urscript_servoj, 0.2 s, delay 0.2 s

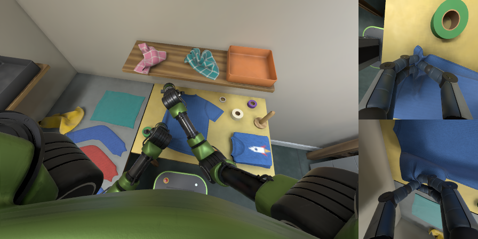R joints -40 18 90 -27 -48 -142, 603 151 104, 37 22 -90, -90 -15 -40, 0, tips 0 -7 142, 12 7 144, -12 7 144. L joints -30 -24 132 -29 -78 -148, 340 152 47, -1 15 -99, 99 11 1, 0, tips 0 7 142, 12 -6 144, -12 -6 144. Torso joints 595. Base. Camera 95 9 801, 45 6 -89, 13 -99 0
servoj([-0.6896, 0.3085, 1.5651, -0.4733, -0.8369, -2.4751]) # right
rq_move(255) # right
set_thumb([0.000, -0.007, 0.142]) # right
set_index([0.012, 0.007, 0.144]) # right
set_middle([-0.012, 0.007, 0.144]) # right
servoj([-0.5263, -0.4147, 2.2964, -0.5087, -1.3687, -2.5870]) # left
rq_move(255) # left
set_thumb([0.000, 0.007, 0.142]) # left
set_index([0.012, -0.006, 0.144]) # left
set_middle([-0.012, -0.006, 0.144]) # left
set_torso([0.595])
set_base([0.000, 0.000, 0.0000])

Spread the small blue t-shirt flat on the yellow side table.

servoj([-0.6435, 0.2432, 1.6733, -0.4861, -0.8604, -2.4004]) # right
set_thumb([0.000, 0.008, 0.134]) # right
set_index([0.012, -0.004, 0.139]) # right
set_middle([-0.012, -0.004, 0.139]) # right
servoj([-0.6468, -0.3701, 2.2739, -0.5838, -1.4515, -2.6017]) # left
set_thumb([0.000, -0.009, 0.133]) # left
set_index([0.012, 0.007, 0.138]) # left
set_middle([-0.012, 0.006, 0.139]) # left
set_base([0.000, 0.000, 0.0001])
